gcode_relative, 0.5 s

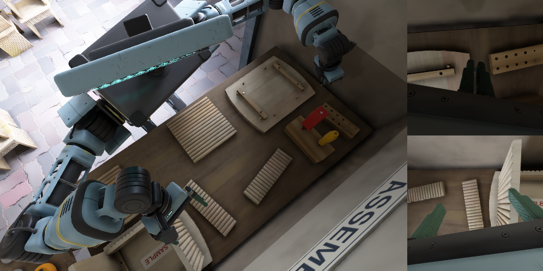R 503 -265 295, 53 3 -85, 2 -100 -3, 110. L 563 477 136, 22 27 -94, 86 -51 6, 6. Base. Camera 539 -192 880, -26 22 -94, 76 65 -6

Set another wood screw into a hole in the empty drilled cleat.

T2 G91 G1 X-67.1 Y1.1 Z-32.3 A0.9 B1.8 C17.9 S0.0
